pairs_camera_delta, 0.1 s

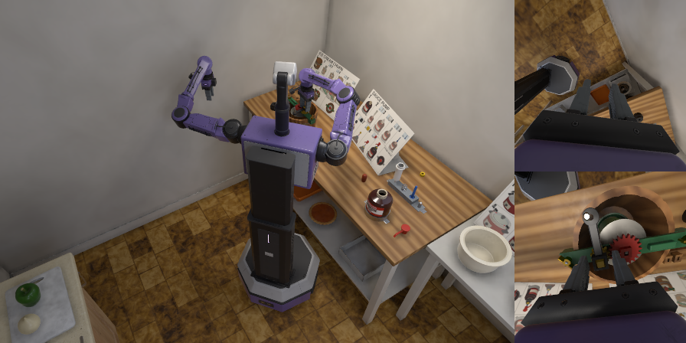R 276 -374 2151, 3 68 73, -49 -63 60, 43. L -271 -433 2133, 4 69 73, 18 -72 67, 35. Base. Camera 2335, -4 -69 -73

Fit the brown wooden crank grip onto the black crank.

R: position x=+5 y=-20 z=-33 rotation rx=-0.5 ry=-0.4 rz=-0.2 grip=+5 | L: position x=+0 y=+0 z=+0 | base forward=+0 left=+0 turn_left=+0.0
